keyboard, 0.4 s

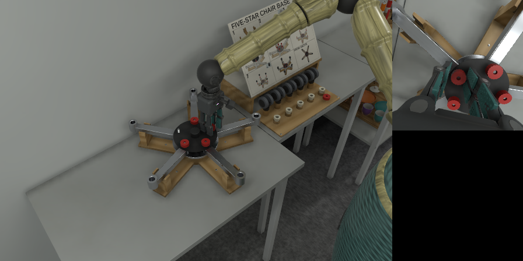R 14 921 938, 0 100 0, -67 0 -74, 37. Camera 1033, -3 71 70, 100 4 0

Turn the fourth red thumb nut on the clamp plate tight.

> x21
